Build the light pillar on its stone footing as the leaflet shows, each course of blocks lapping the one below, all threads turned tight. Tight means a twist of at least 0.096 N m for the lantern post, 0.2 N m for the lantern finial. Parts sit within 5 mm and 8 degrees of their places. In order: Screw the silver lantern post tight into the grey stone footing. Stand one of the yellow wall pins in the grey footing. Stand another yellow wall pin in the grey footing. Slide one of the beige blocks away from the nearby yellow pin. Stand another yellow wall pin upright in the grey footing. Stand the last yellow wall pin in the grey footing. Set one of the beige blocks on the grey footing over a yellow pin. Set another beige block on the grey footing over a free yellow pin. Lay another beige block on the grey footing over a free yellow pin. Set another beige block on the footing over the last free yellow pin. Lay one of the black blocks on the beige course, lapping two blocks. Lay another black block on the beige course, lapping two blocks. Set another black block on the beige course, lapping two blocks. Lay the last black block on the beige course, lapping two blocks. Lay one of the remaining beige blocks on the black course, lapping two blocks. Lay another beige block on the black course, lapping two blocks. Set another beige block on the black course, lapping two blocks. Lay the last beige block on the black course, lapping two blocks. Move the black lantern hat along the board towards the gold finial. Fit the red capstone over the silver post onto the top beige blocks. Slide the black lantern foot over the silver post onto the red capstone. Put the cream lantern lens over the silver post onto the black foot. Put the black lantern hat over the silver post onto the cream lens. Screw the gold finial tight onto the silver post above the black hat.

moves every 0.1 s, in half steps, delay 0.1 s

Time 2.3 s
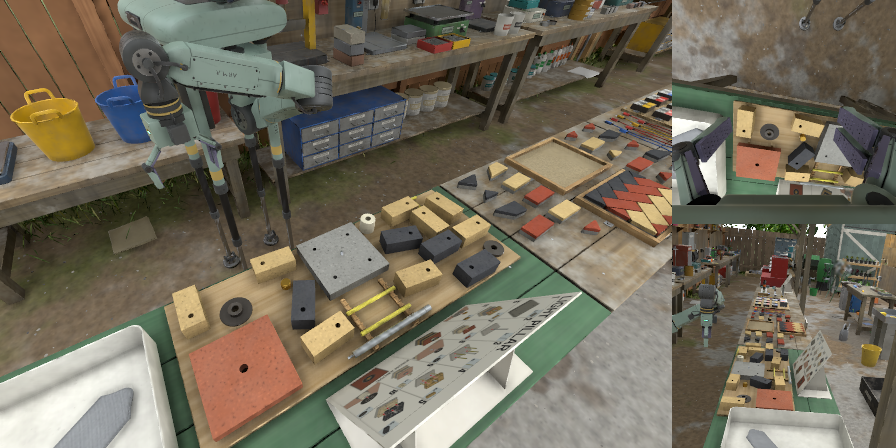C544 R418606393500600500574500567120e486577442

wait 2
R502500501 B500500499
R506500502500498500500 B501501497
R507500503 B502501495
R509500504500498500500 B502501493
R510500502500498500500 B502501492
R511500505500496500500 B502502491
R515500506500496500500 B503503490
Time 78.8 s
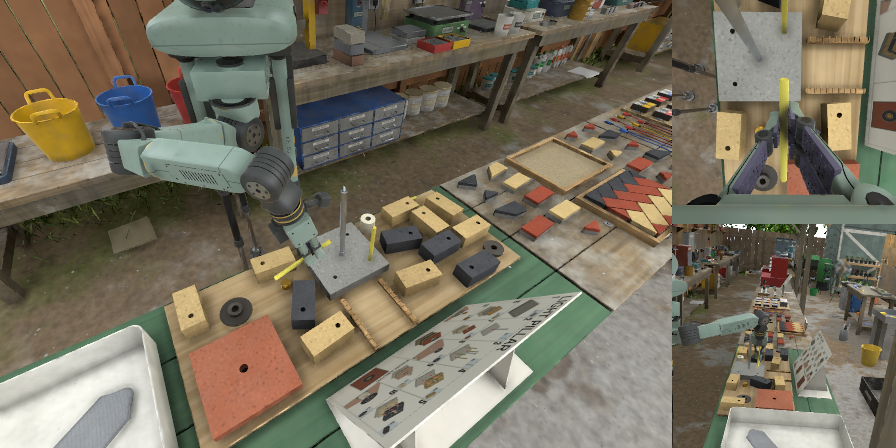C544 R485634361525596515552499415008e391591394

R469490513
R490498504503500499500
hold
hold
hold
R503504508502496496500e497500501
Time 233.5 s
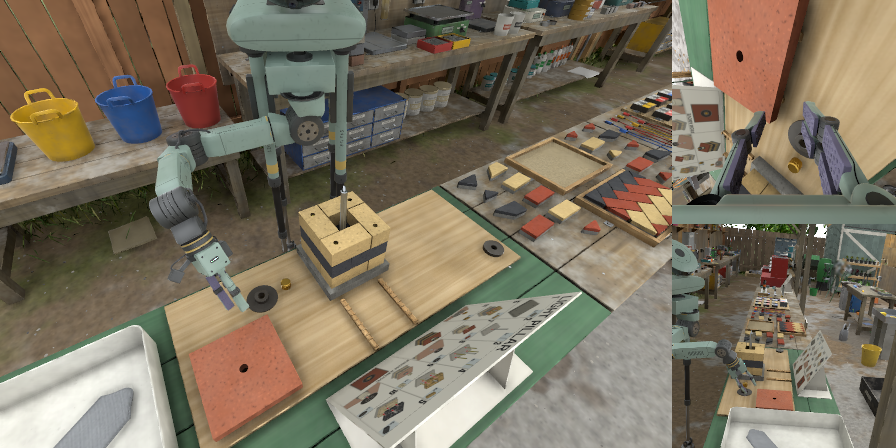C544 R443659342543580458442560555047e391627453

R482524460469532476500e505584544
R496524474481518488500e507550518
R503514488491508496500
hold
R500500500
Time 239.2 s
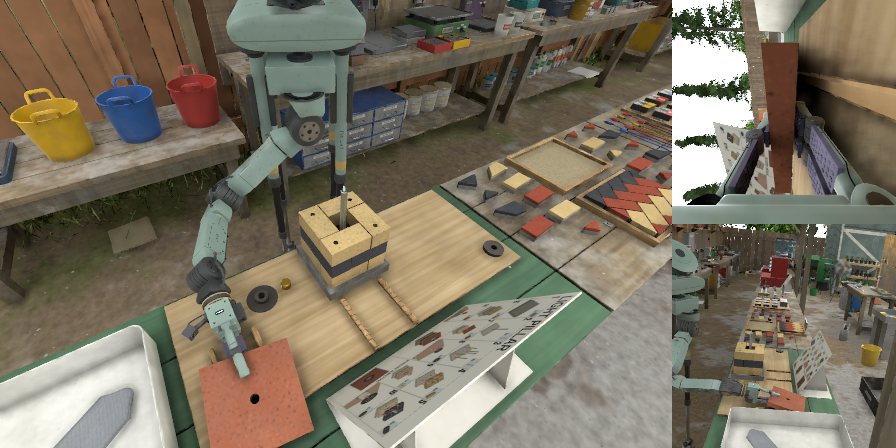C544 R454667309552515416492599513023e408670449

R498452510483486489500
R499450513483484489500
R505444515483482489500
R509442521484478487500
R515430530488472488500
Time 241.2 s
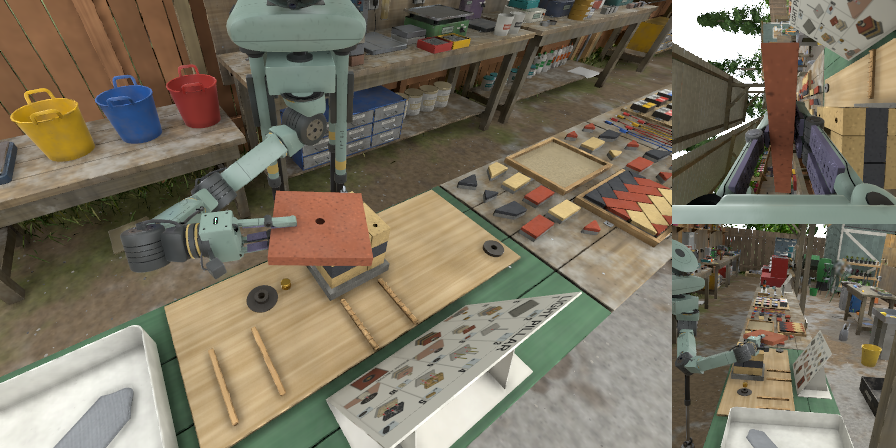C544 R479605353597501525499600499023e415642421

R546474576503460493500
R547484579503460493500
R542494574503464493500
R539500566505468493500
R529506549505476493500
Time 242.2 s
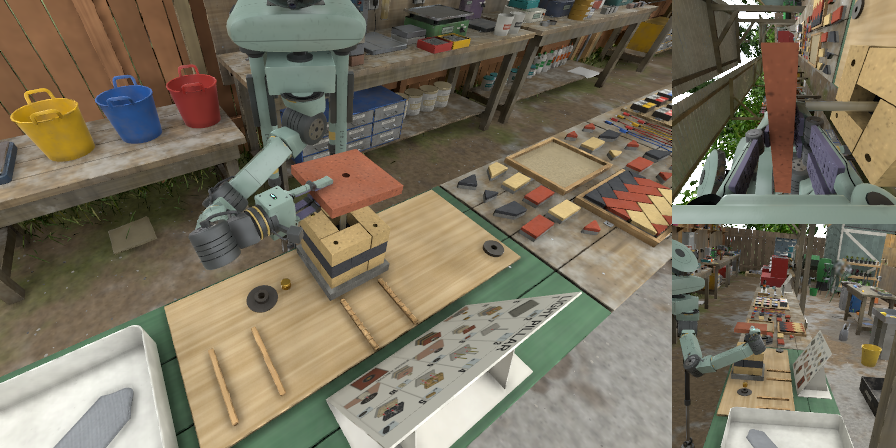C544 R494604379576501565500600499023e423646415

R500492500508500492500
hold
R500494500508500491500
hold
hold
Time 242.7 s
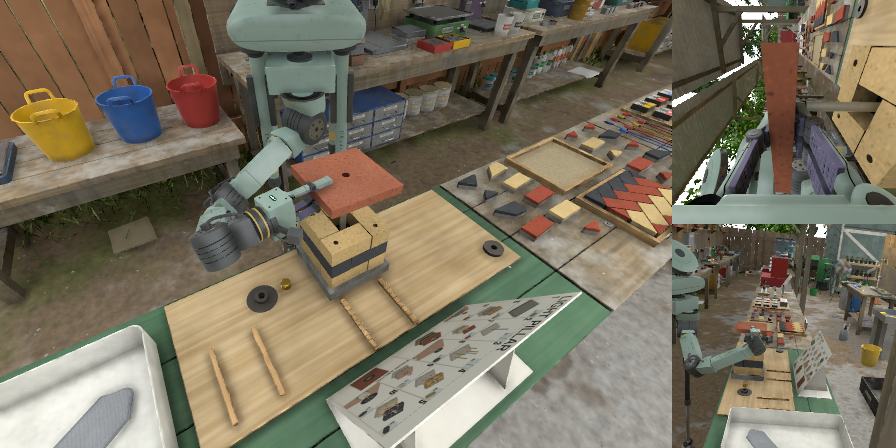C544 R494604378576498565502600501023e424647415

R499492502
hold
R499492502505500493500
R501492503
R500490504
hold
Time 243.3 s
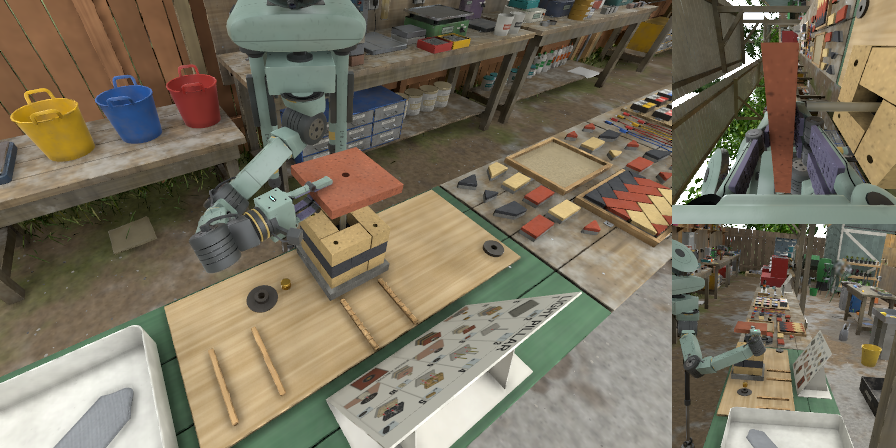C544 R494604378576498565502600501023e424647415

hold
hold
R498496499506500492500
R497498497508500491500
R498498495508500491500
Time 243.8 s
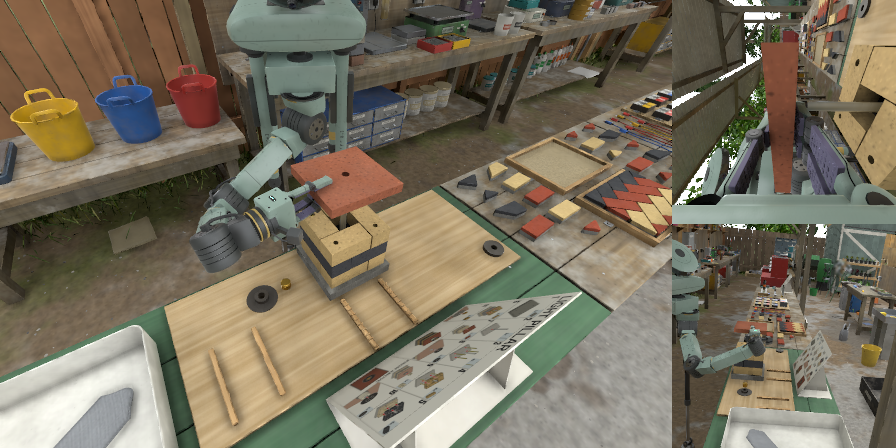C544 R494604378576497565503600502023e424647415

R499498497508500491500
hold
R499496502
R499504502
R499516502
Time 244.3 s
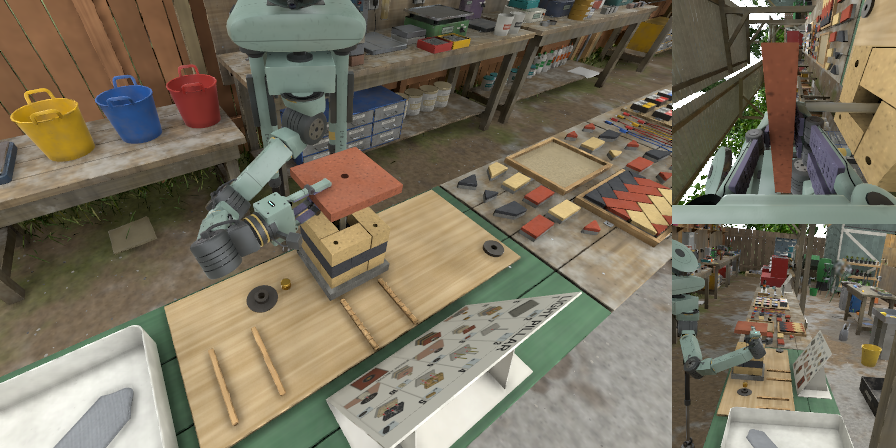C544 R494605378575494565505600504023e424649415

R500522500
R500520500
R499510502
hold
R501492503
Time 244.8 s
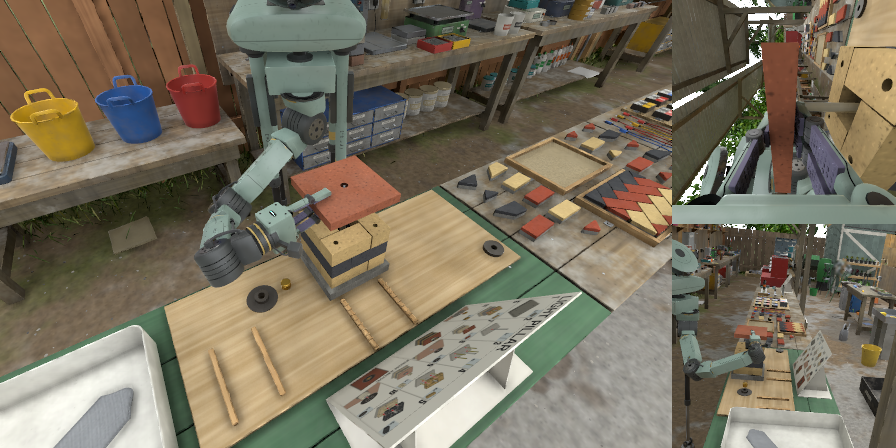C544 R494611377576494565505600504023e425652417

hold
hold
R499494502
hold
hold
R499494502
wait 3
R499512502
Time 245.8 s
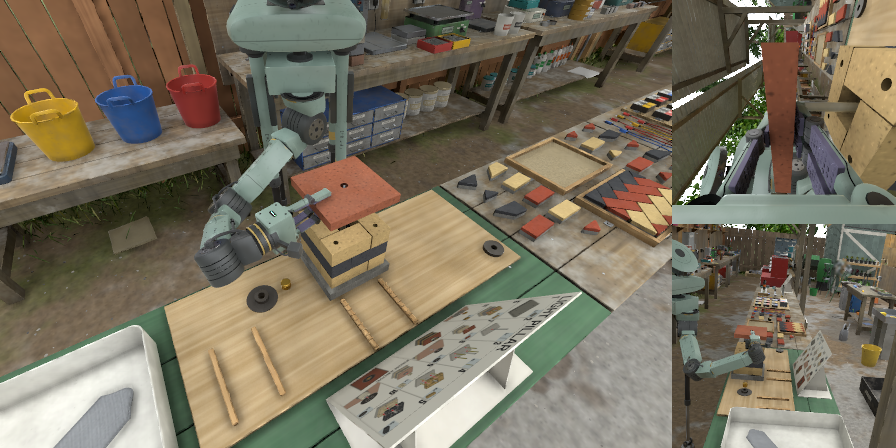C544 R494611378575494565505600504023e425653417

R500530500
R502544501
R502544501
R501542503
R499536502
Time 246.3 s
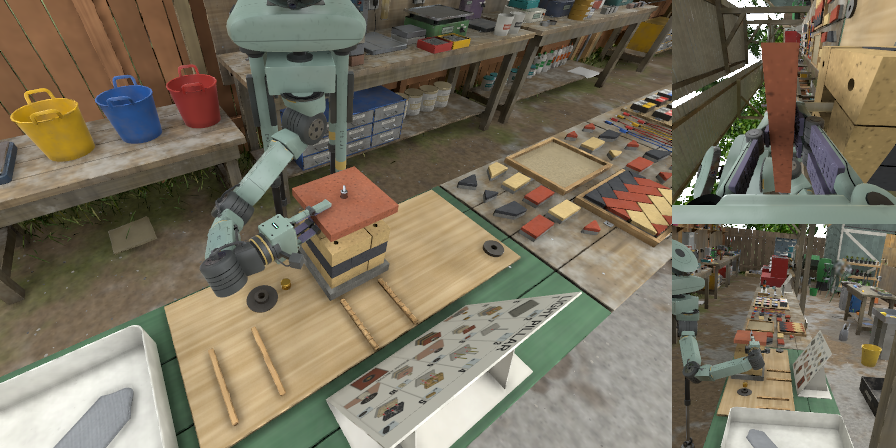C544 R494621377575494565505600504023e425658419

R499524502503500497500
R499512502502500501500
R499506502499500502500
R499504502499500502500
hold
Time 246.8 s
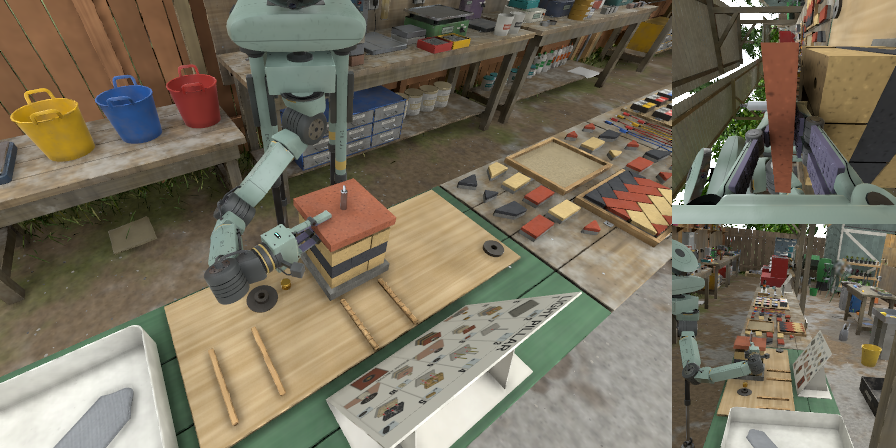C544 R494628378576498565501600501023e425660420

R500506500501500503510
R500502500502500501508
R500500500503500499500
R500502500503500497500
R498504499
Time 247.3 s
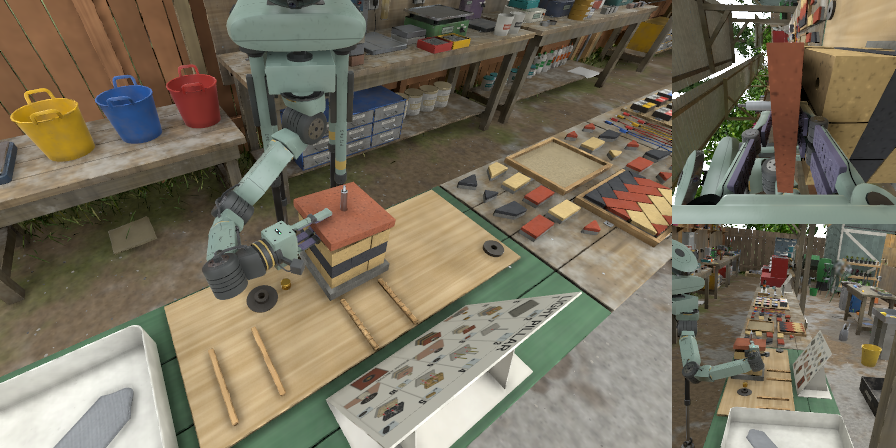C544 R494627378576503565499600497031e425658419

R491504496503504497500
R482504490505508498500
R473504486505512498500
R468504484505514498500
R468506482504514500500e480500516
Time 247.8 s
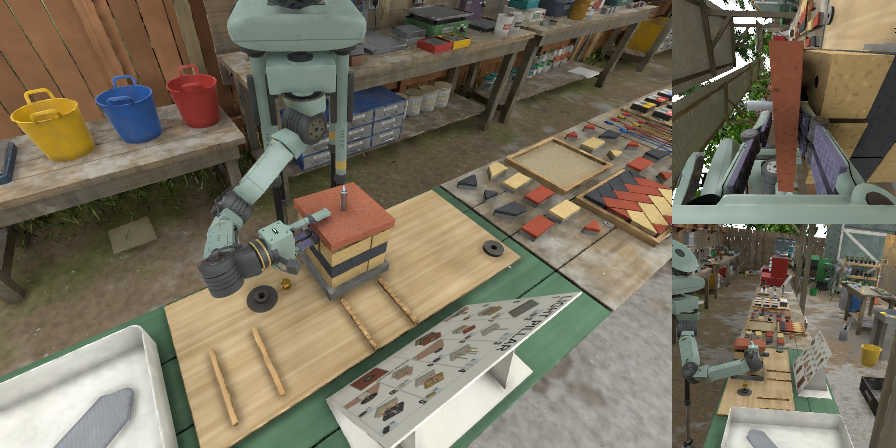C544 R492627377578502562499600497031e424658421

R472504484503512499500e481496514
R474502485503510499500e486498512
R473502486502510501500
R481502490502508501500
hold
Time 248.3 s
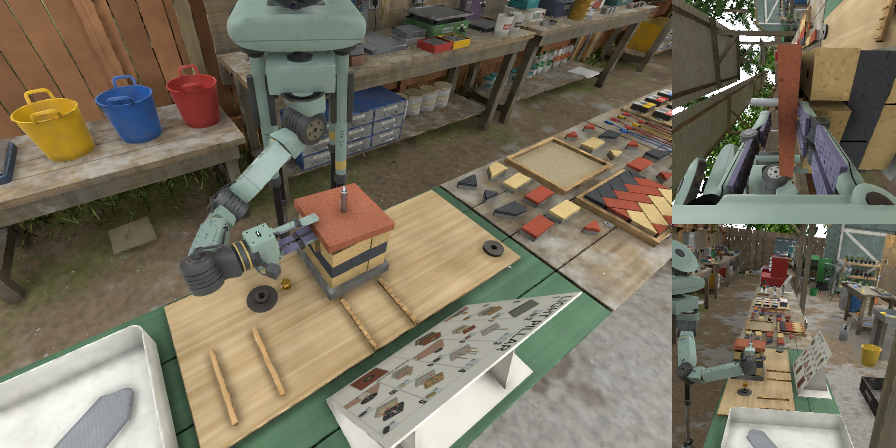C544 R486628373584501554499600499033e419658424

R496506498
R496516498
R498524499
R499528497
R499524497
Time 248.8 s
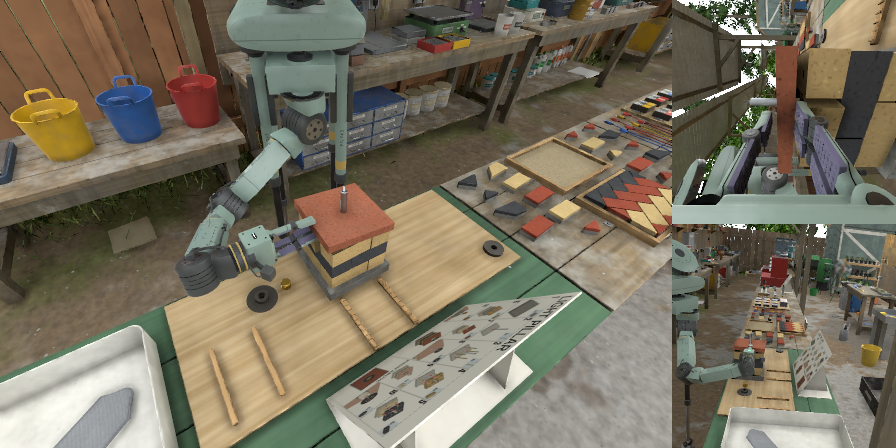C544 R485629373585500552500600499029e419659425

hold
R499518497
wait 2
R501514498
R501512498
hold
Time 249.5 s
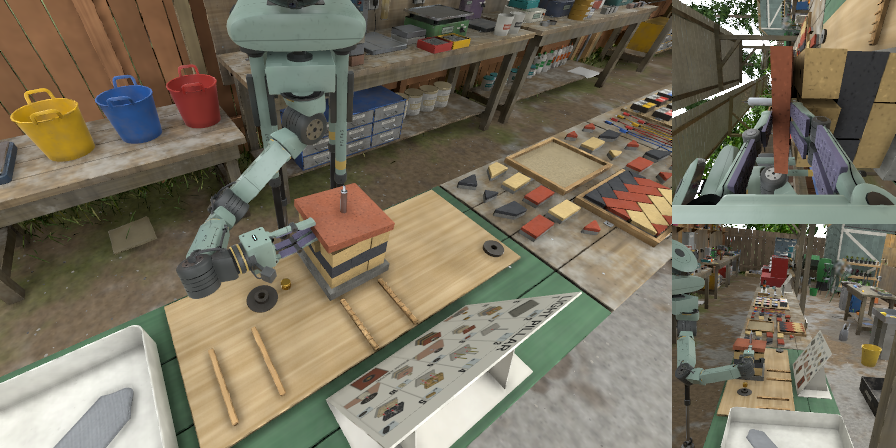C544 R485630373585499552501600499029e419660425

R499510497
hold
hold
R501508498
R501506498
R502506501
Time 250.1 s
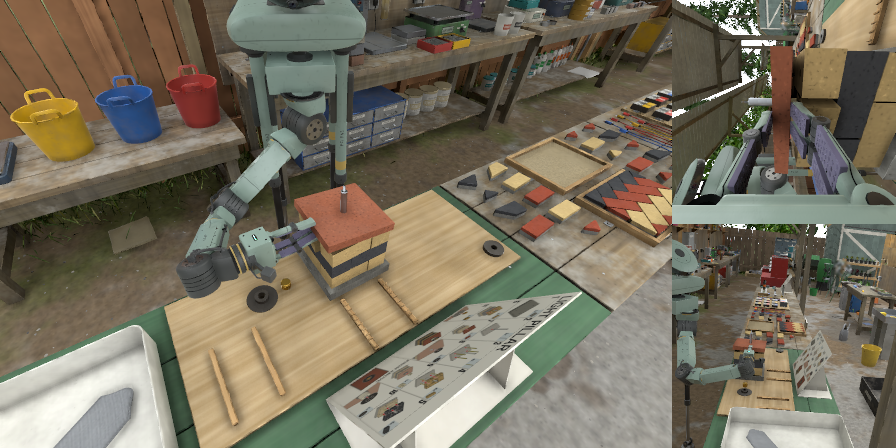C544 R485630373585500552500600499029e419660425

R506506502
R509508504
R510508507
R512508507
R514506508
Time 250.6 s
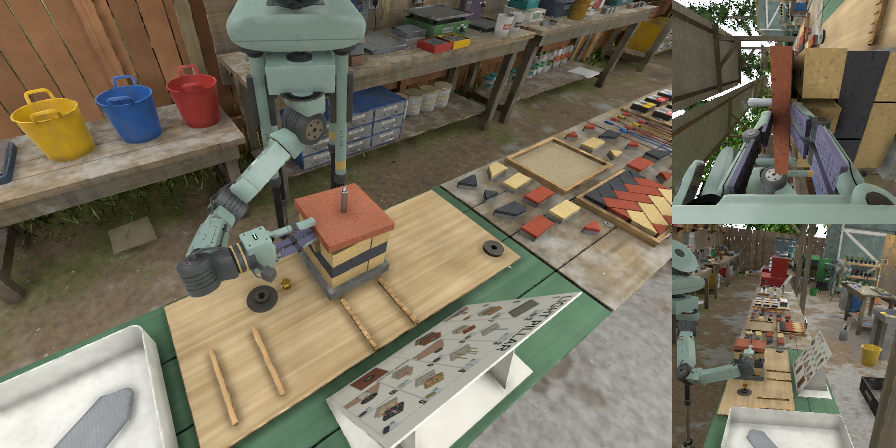C544 R485630373586500552500600499029e419660426

R514506508
hold
hold
hold
R514504508
R516502509
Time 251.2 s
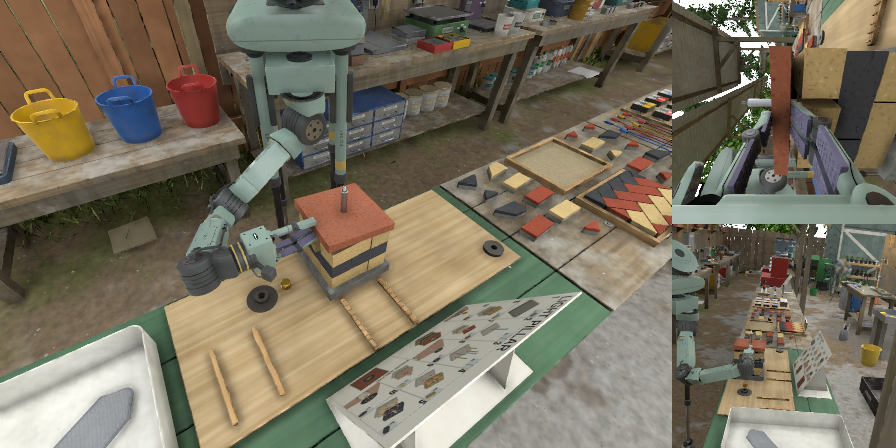C544 R485630373586501551500600499030e419660426

R516500509
hold
R514502508
hold
hold
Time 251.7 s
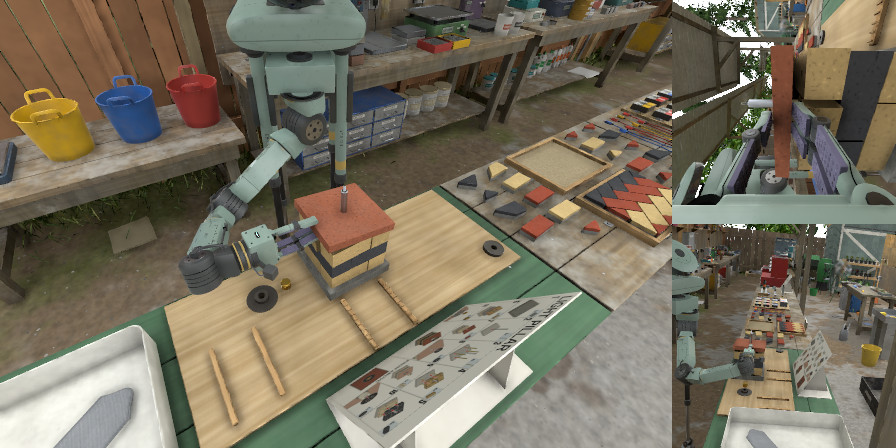C544 R486630374586501551499600499030e419660426

hold
R512506507
R514506508
R516504509
R517504511
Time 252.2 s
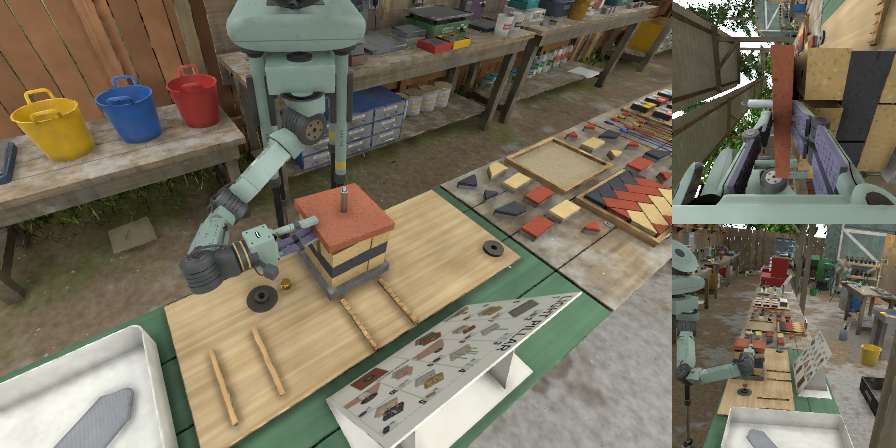C544 R486630374586501551499600499030e419660426

R517504511
R515504511
hold
hold
hold
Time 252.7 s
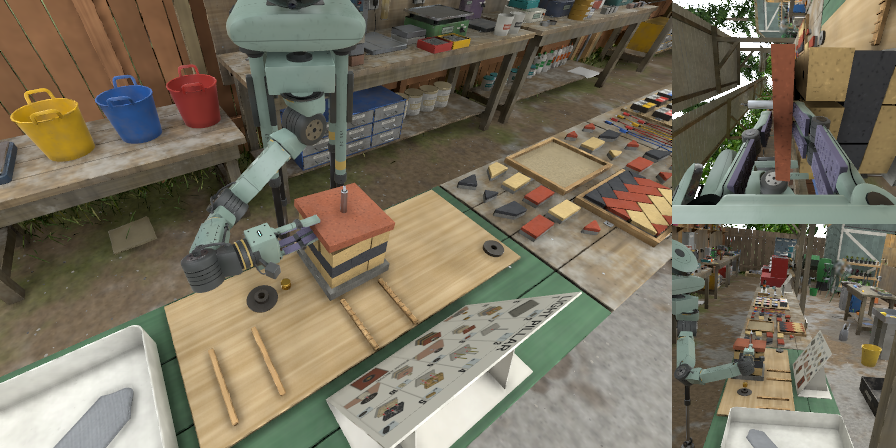C544 R487629374586501551499600499030e419661426

R514504508
R514502508
hold
R512500507
R508498506
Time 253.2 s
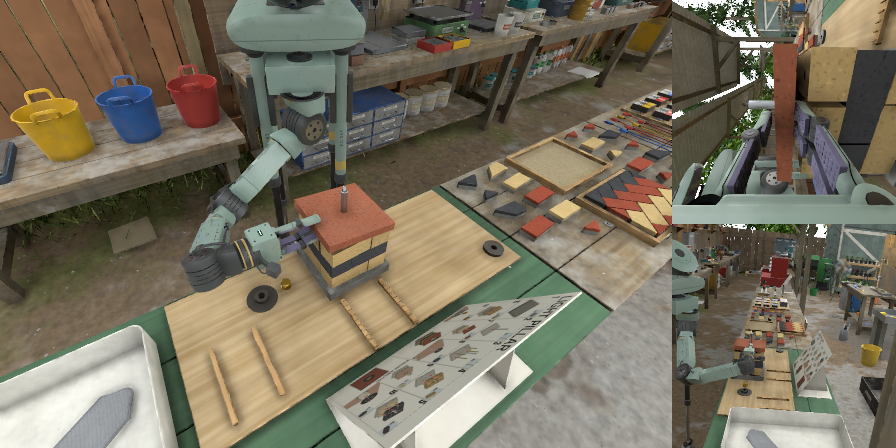C544 R487629375586501551499600499031e419660426

R505498504
R504496502
R502494501
R500494500
hold
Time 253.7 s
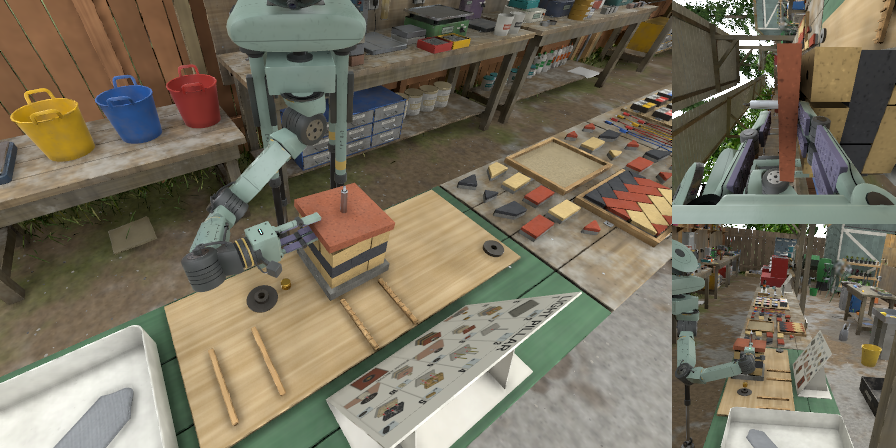C544 R488628375585502552499600499033e419660425

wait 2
R496496498
R491496496
R487496495
R486496492
R484496491
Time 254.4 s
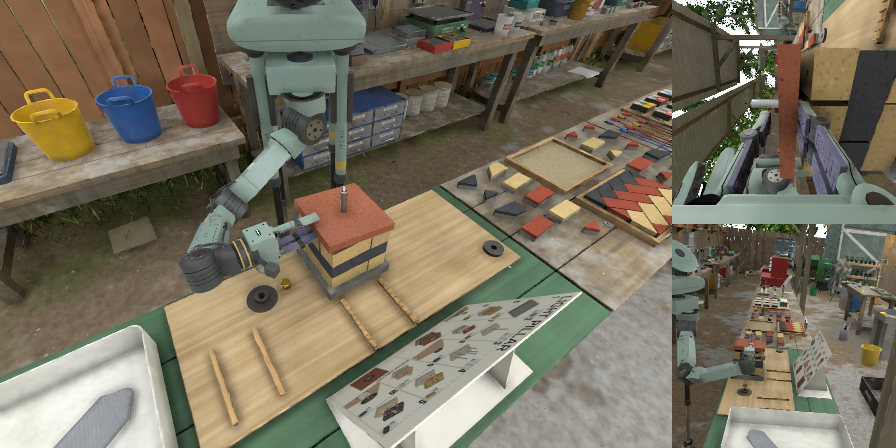C544 R486628374585501552499600499033e419659425

R486496492
R489496495
R494496498
hold
hold
R500502500
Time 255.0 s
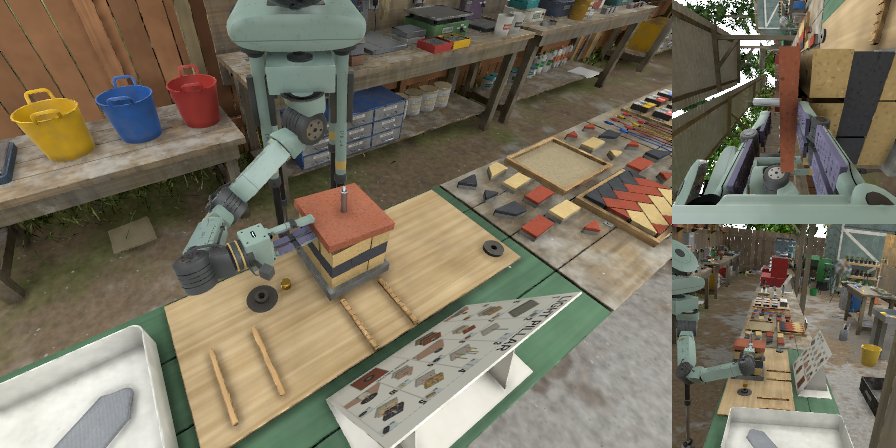C544 R484628373585501552499600499033e419658424

R502506501
R502512501
R501514503
R501514503
R501514503
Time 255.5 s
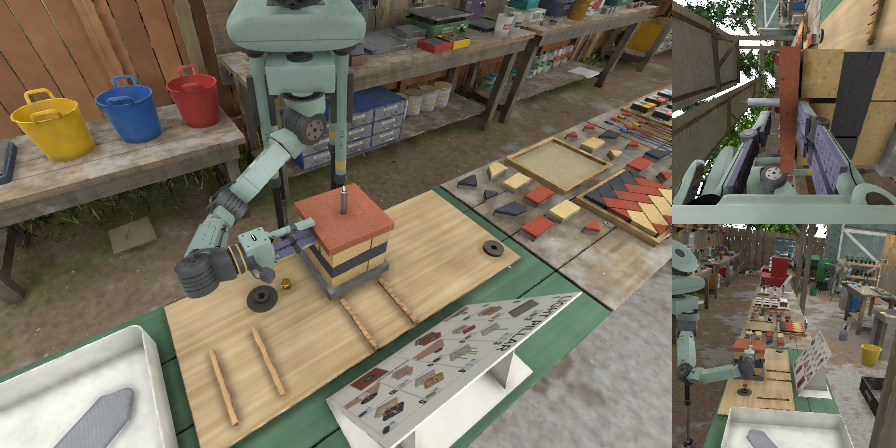C544 R484631373585501552499600499033e419659425

R502508501
hold
hold
hold
hold
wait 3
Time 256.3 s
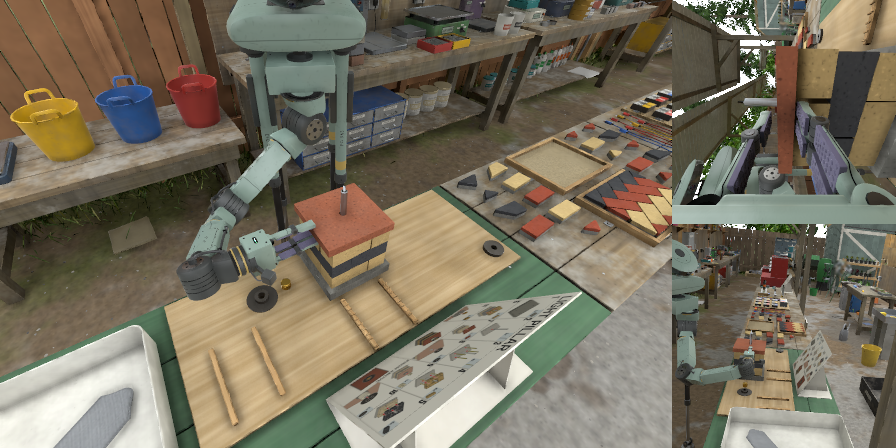C544 R484632373585501552499600500032e420660425

R501502498
hold
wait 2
R479498489
R460490477
R465458474
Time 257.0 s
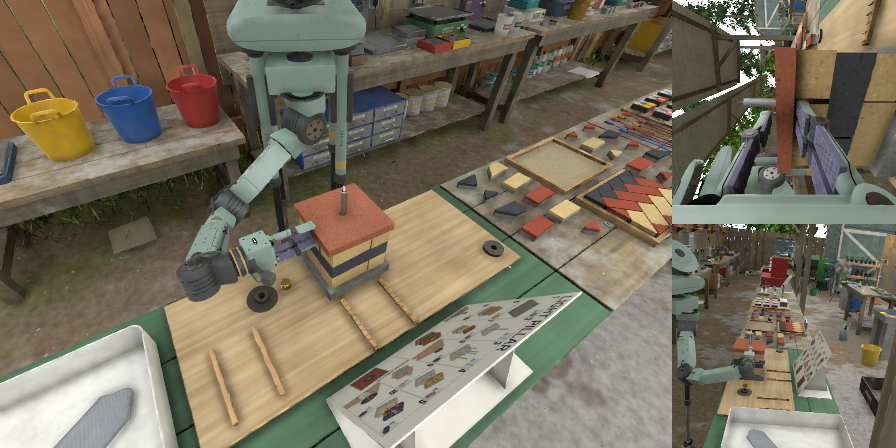C544 R482632371585501552499600500032e419658424

R489426480497496503540
R534418475490490513540
R577428467484484522540
R598440463484480523536
R600450464484480523500e574370433
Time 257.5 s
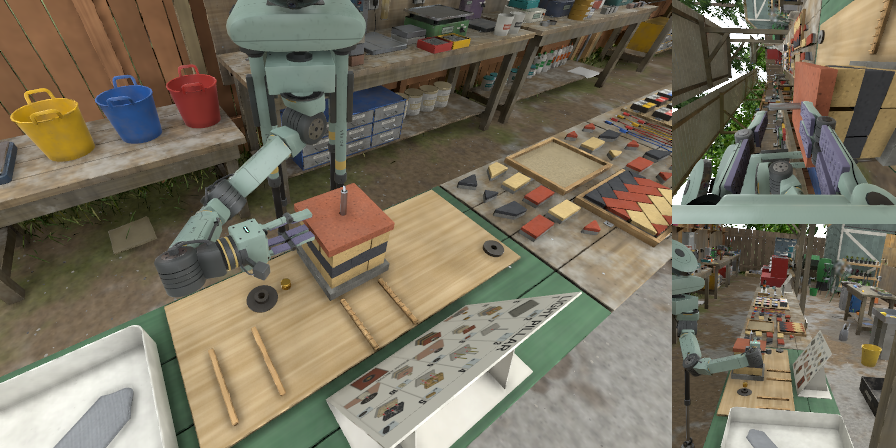C544 R486616364581511558491599493046e424642413

R599462472480480522500e568352453
R597478487477482523500e568362468
R602490495477480523500e582368480
R609504505475480524500e589398484
R616516514470478524500e595432486
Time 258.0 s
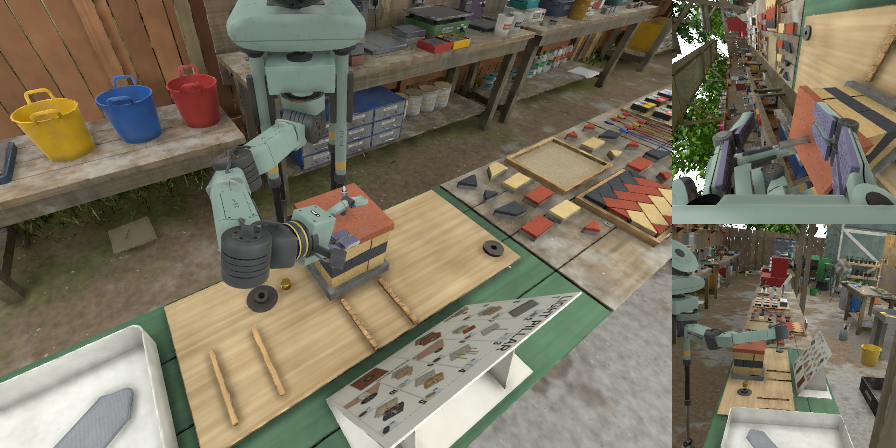C544 R515608359561541568473591470074e450602400

R620530525468476524500
R617538532469476522500
R613544537470478520500
R604542537471480518500
R562526522481488509500
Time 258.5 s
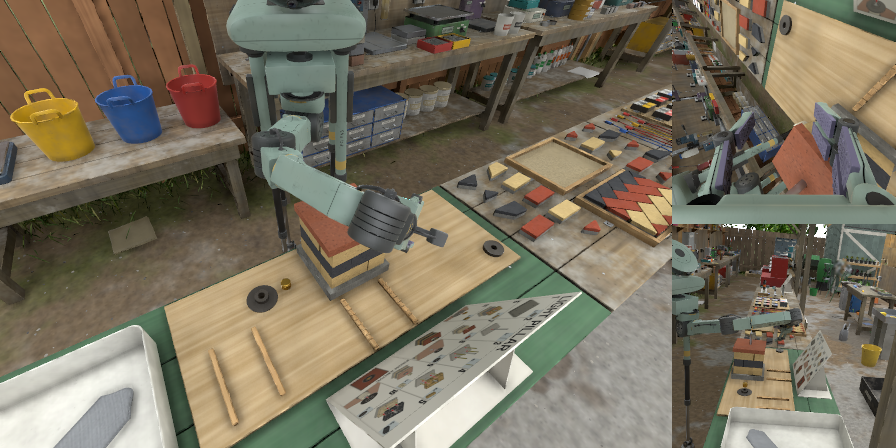C544 R546617367535569563466572440074e472594398

R519508506
hold
hold
R544522519489490506500
R588546537475482513500
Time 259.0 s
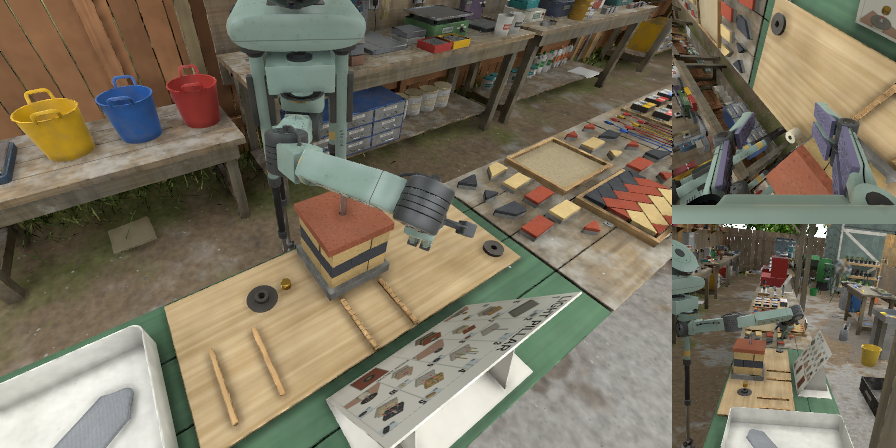C544 R551619368531574560467567434074e476593398

R610556549468478515500e576482510
R608558548467478512500e579484514
R605558549467478510500e582490517
R605558549468478508500e585494521
R605556549466478508500
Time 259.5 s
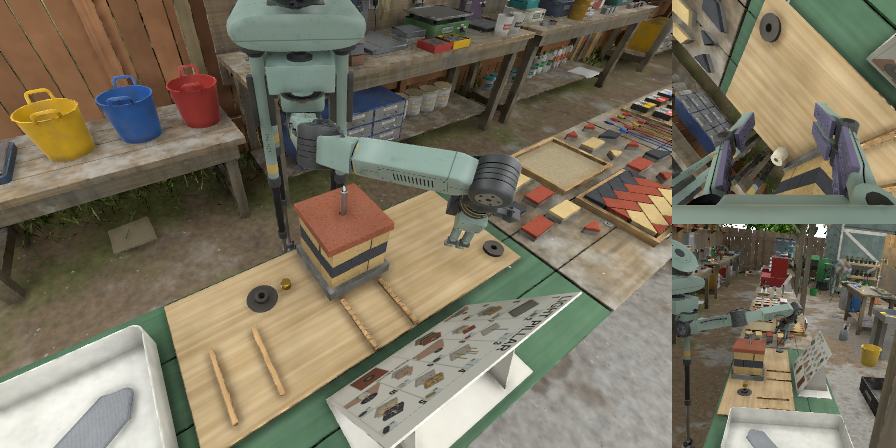C544 R579635381511591541476542413074e498591402

R604556546465478505500
R604556546466478503500
R606560547466478503500
R601560545469480502500
R591560541471482501500
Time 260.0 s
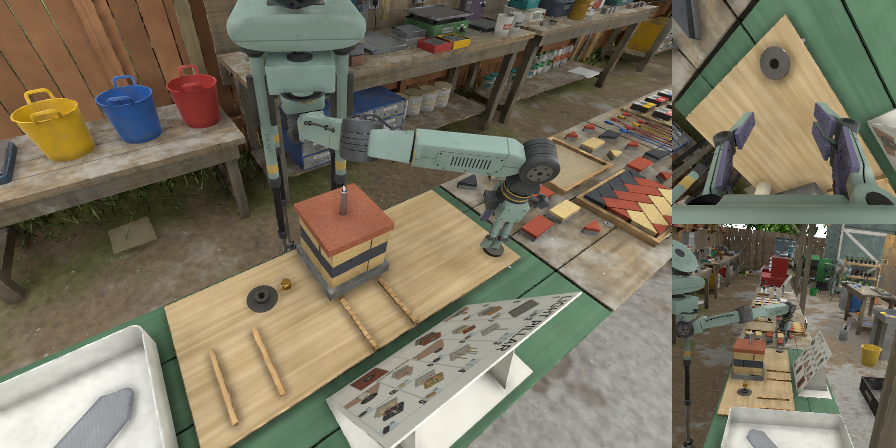C544 R607650393500599513494513401074e522593412

R564560529478486500500
R537556516487492499500
R514534504494498498500
R504512500
hold
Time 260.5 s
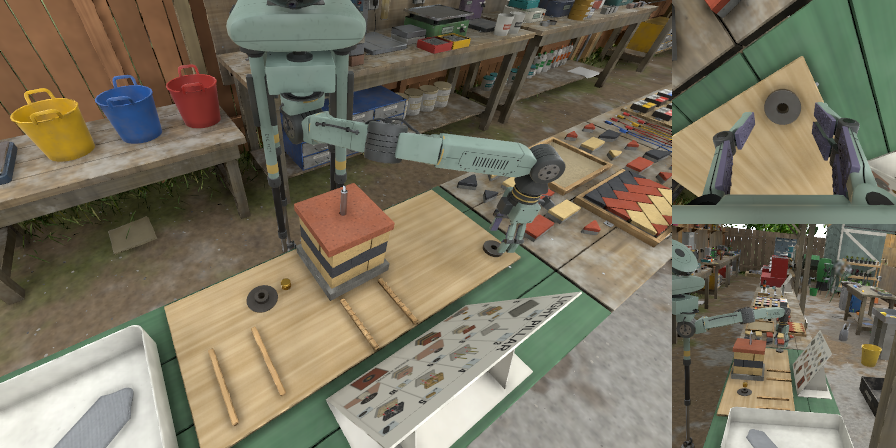C544 R619662399499600500503500400074e531598417

hold
hold
hold
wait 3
R498524504
R498546506
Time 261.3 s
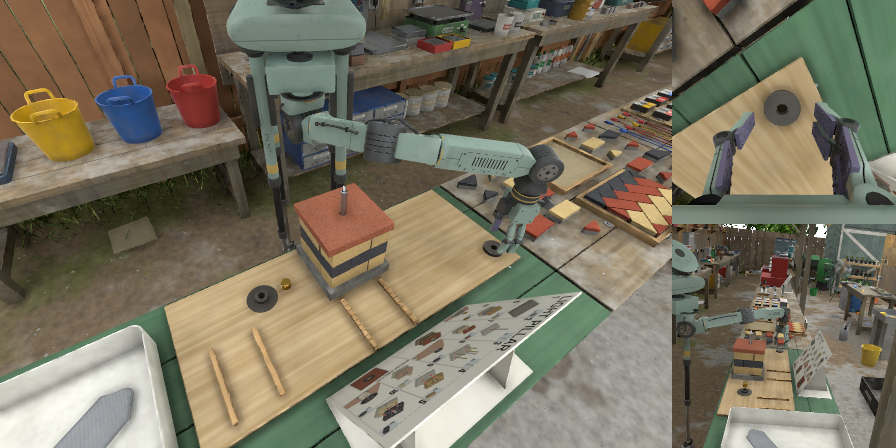C544 R619662399500600500503500400074e530598416

R498550504
R498538499501502498460
R501520498501500498460
R501508498500500500460
R502500501500500500460
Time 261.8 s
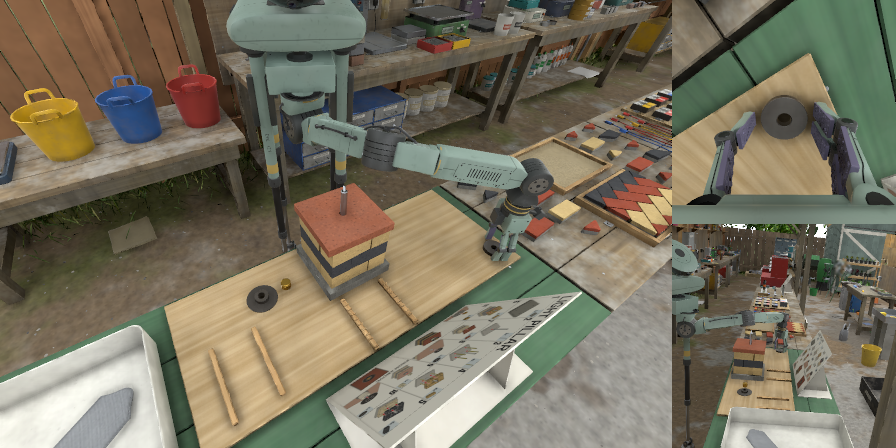C544 R618672399500600500503500400066e530602415

R500500500500500500460
R498498499500500500490
R500500500500500500490
R500500500500500500490
R500496500
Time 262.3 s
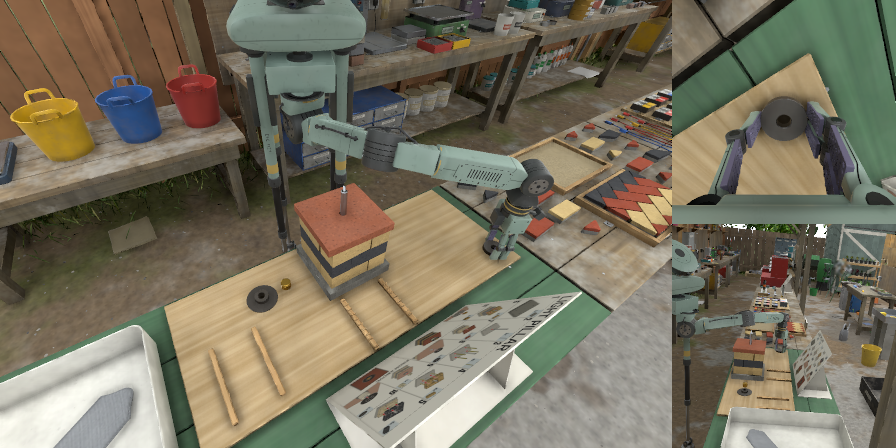C544 R618672399500600500502500400056e530602415

R500472500
R498446499
R496424500
R487416499
R464412498
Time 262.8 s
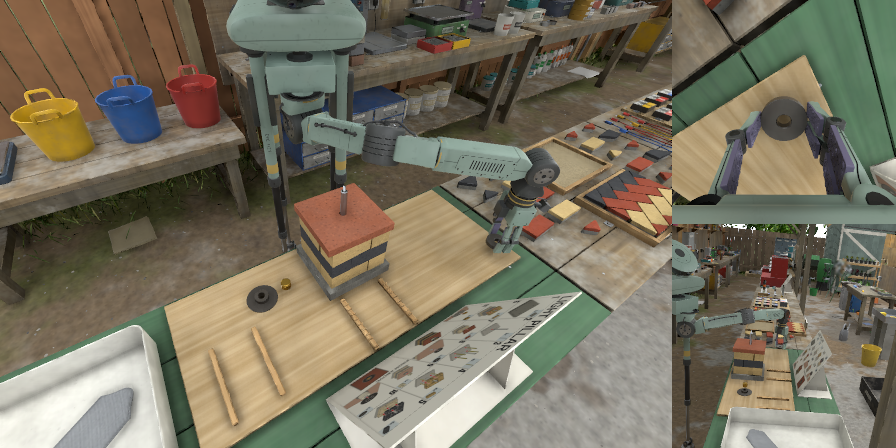C544 R618660399500600500502500400056e528595415

R440416494
R421420493e423460467
R411418490e412474463
R404418490e412478467
R404418490e416482473
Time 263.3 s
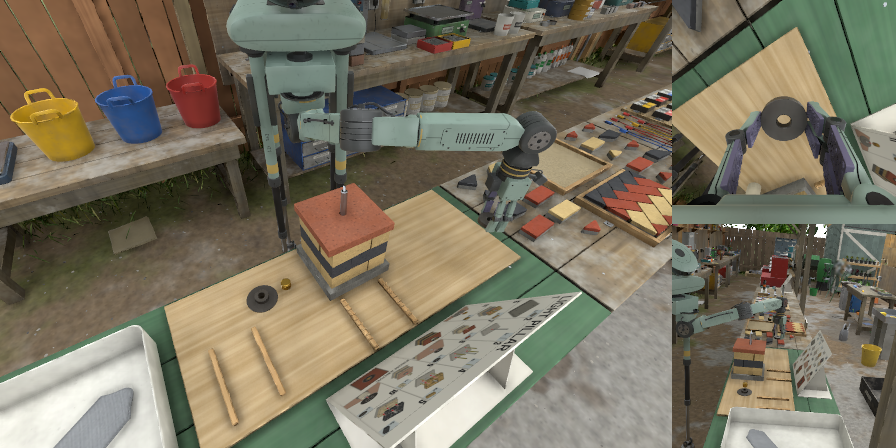C544 R600638397501600499502499400056e507585408

R404420490e418476483
R403420489
R400424490
R398428490
R396436489e418496494
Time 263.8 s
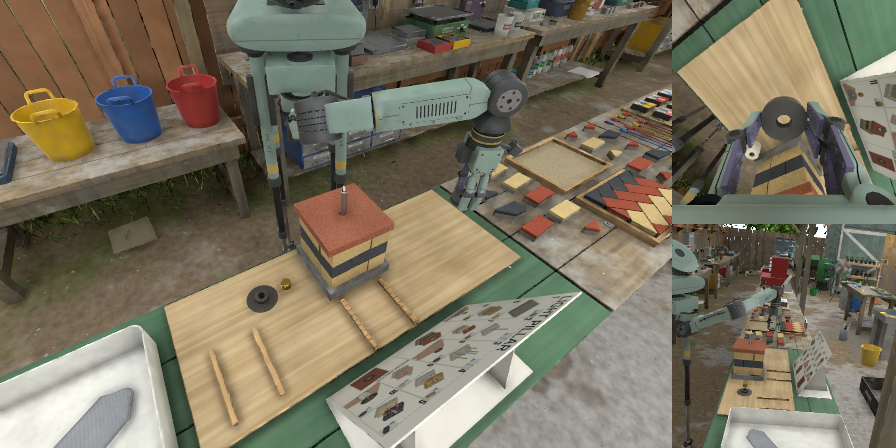C544 R577619395501600499502499400056e489578406

R392442489e415504495
R384450486e408500502
R382458487
R379470488
R379482488
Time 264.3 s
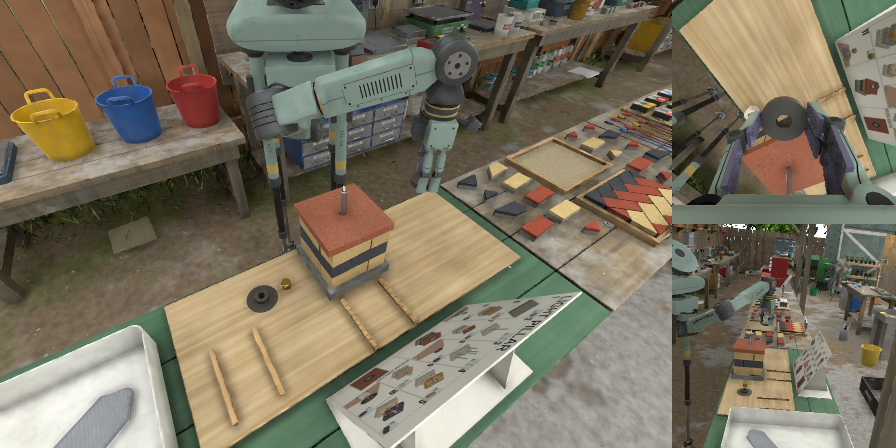C544 R548604392501600499502499400056e464576406

R375492486e396504530
R375498486e396508536
R394502490
R411504490
R431506493
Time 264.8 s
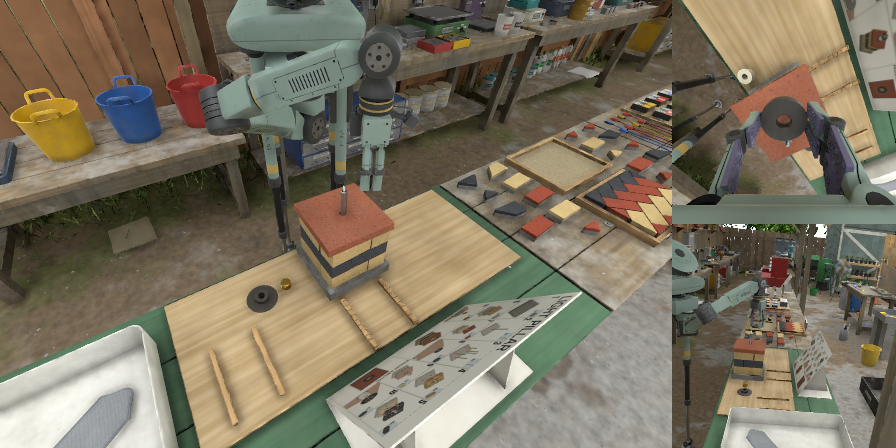C544 R517602389501600500502500400056e438579414

R450506494
R471504496
hold
hold
hold
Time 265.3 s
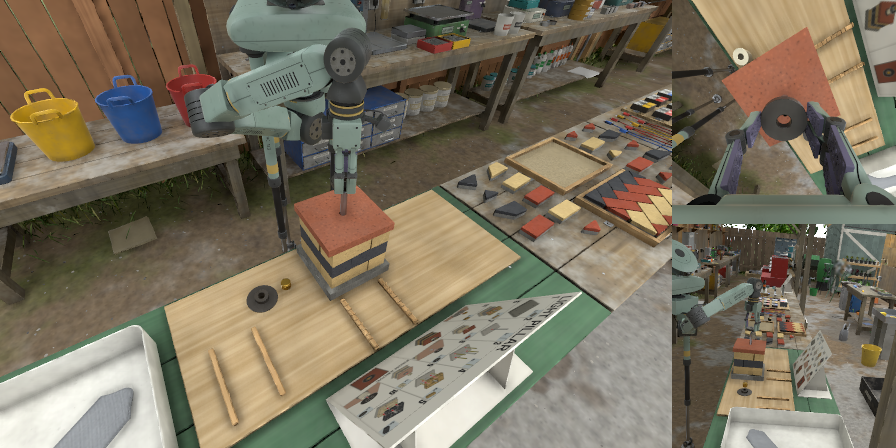C544 R505603388500600500503500400056e429582417

hold
R501500498
R503502497
hold
hold
R500510500
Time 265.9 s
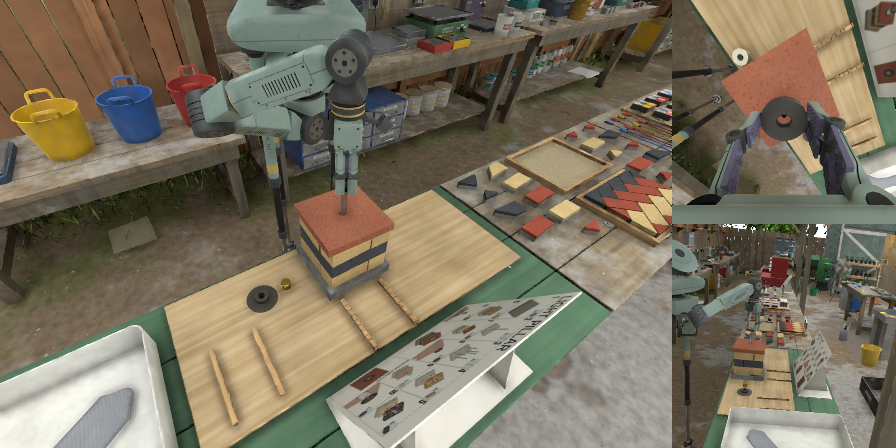C544 R506603388500600500503500400056e430582417

R500522500
R500528500
R500530500
R500542500
R500556500
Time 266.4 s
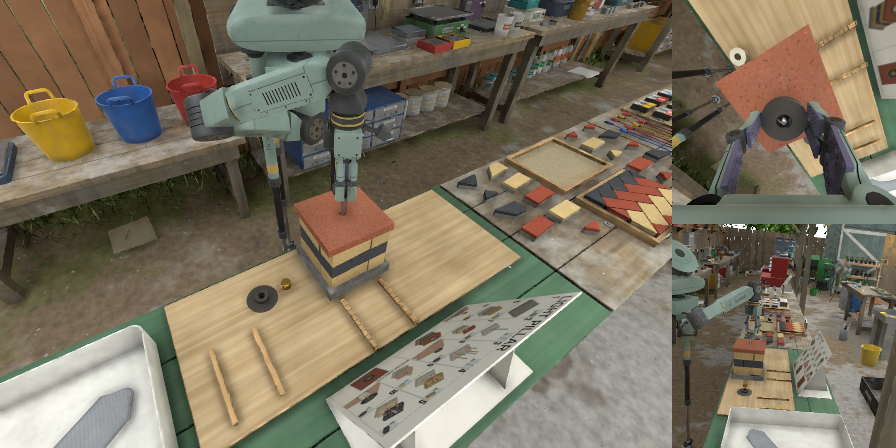C544 R506609388500600500502500400056e428584416

R500562500e480506511
R500560500e480496516
R500546500
R500528500
R500514500
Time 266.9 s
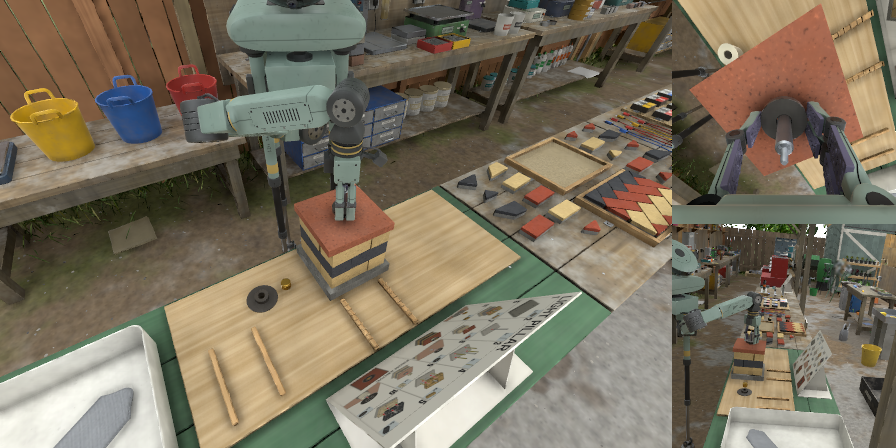C544 R506624388500600500503500400056e424587418

hold
hold
R500500500500500500516
hold
hold
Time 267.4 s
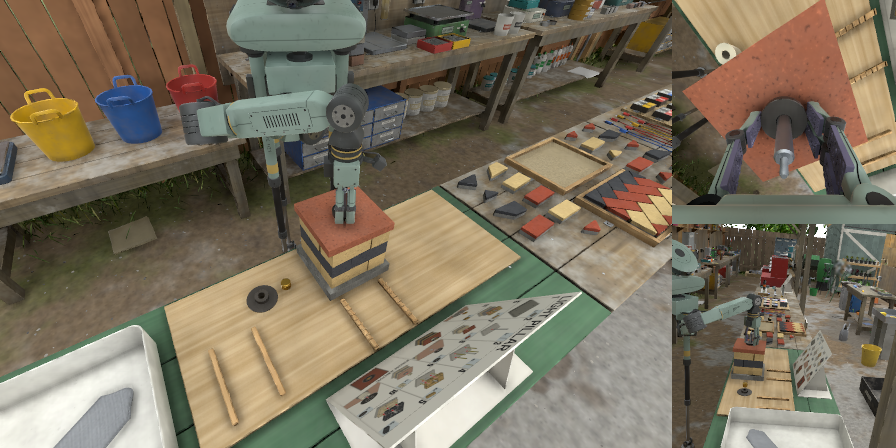C544 R506625388500600500503500400056e424588418

hold
hold
hold
R500484500
R500458500
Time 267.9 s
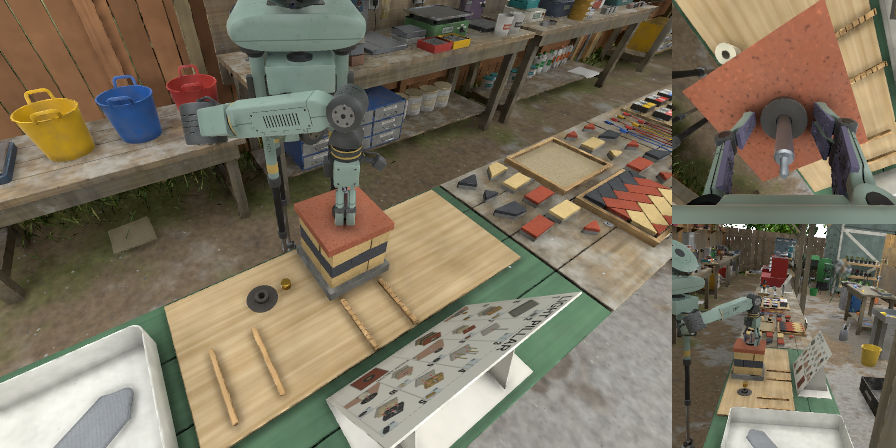C544 R506625388500600500503500400072e424588418

R500430500
R500414500
R512420514500490500485
R533438536500472500500
R556460563499450502500
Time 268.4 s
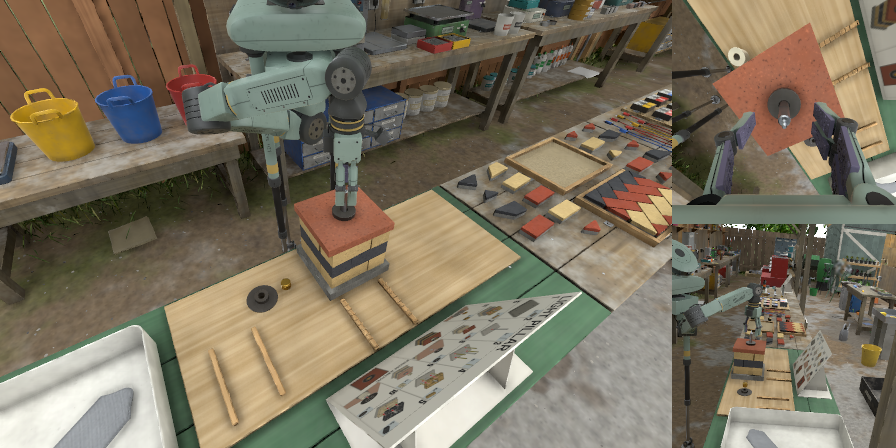C544 R507607390501600500508500400070e430579418

R573484583499432502500
R582500593500422500500
R585510597502414501500
R577526589502410501500
R559548575501406498500e562540457
